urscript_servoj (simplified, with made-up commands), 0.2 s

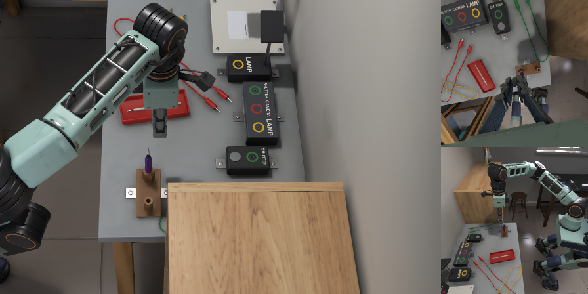R joints 28 66 100 92 -65 98 -133, 490 190 172, 0 1 -100, 36 -93 -1, 13. Torso joints 240. Camera 719 -549 1356, -7 52 -85, 96 27 8
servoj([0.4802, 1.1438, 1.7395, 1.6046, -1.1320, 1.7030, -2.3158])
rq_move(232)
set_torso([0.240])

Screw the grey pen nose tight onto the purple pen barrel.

servoj([0.5536, 1.1538, 1.7599, 1.6759, -1.1259, 1.6961, -2.3161])
rq_move(255)
set_torso([0.241])
